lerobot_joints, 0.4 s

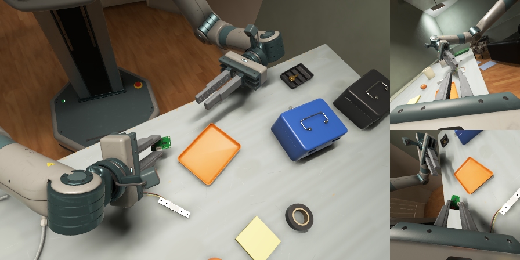R joints 65 -2 -48 61 -87 102 -12, 591 148 77, -50 53 -69, 75 -14 -65, 29. L joints 3 32 22 112 -70 79 -73, 518 298 105, 40 -91 -10, -88 -35 -31, 22. Torso joints 611. Camera 834 110 621, -42 23 -88, 33 94 9
{"right_j1.pos": 65.4, "right_j2.pos": -1.7, "right_j3.pos": -48.1, "right_j4.pos": 60.6, "right_j5.pos": -87.0, "right_j6.pos": 101.9, "right_j7.pos": -11.7, "right_grip.pos": 22, "left_j1.pos": 3.2, "left_j2.pos": 32.1, "left_j3.pos": 22.4, "left_j4.pos": 112.1, "left_j5.pos": -70.4, "left_j6.pos": 79.4, "left_j7.pos": -72.7, "left_grip.pos": 17, "t1.pos": 610.8}

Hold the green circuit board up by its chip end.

{"right_j1.pos": 70.0, "right_j2.pos": -4.7, "right_j3.pos": -54.5, "right_j4.pos": 47.4, "right_j5.pos": -72.5, "right_j6.pos": 105.6, "right_j7.pos": -4.4, "right_grip.pos": 0, "left_j1.pos": 7.3, "left_j2.pos": 28.4, "left_j3.pos": 15.0, "left_j4.pos": 111.2, "left_j5.pos": -74.3, "left_j6.pos": 79.5, "left_j7.pos": -77.8, "left_grip.pos": 17, "t1.pos": 610.8}
